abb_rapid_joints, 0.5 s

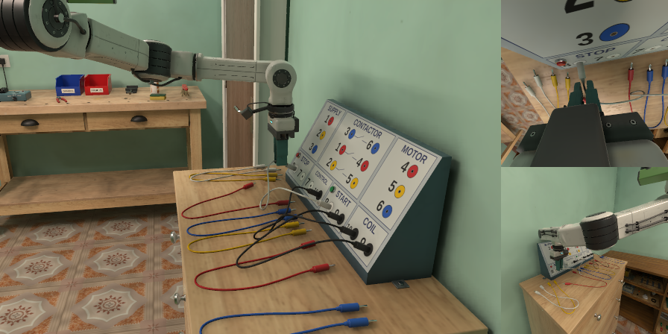R joints -61 73 88 72 -73 -85 -11, 857 203 81, 3 0 -100, -1 -100 -1, 11. Torso joints 592. Base. Camera 544 -863 451, 20 92 -33, 98 -21 1
MoveAbsJ [-61.4,73.1,88.3,72.3,-72.7,-84.6,-10.6], vmax, fine, tool0;
g_MoveTo 10.6;
Set_torso [592.3];
Set_base [0.0,0.0,0.0];

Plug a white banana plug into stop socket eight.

MoveAbsJ [-58.5,72.6,87.7,67.4,-72.4,-83.6,-8.6], vmax, fine, tool0;
Set_base [-0.6,0.0,0.0];
